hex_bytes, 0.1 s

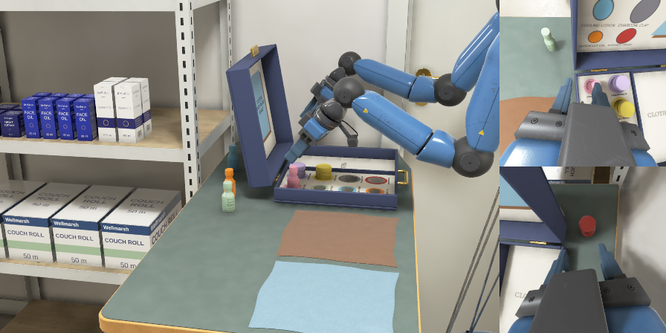R 173 546 2005, -62 79 -2, -4 0 100, 58. L 107 521 1566, -56 78 28, 45 0 89, 40. Base. Camera 661, -1 33 94, 100 2 0

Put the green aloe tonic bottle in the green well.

8008008008008008006208037338028087DA7F993E800800800
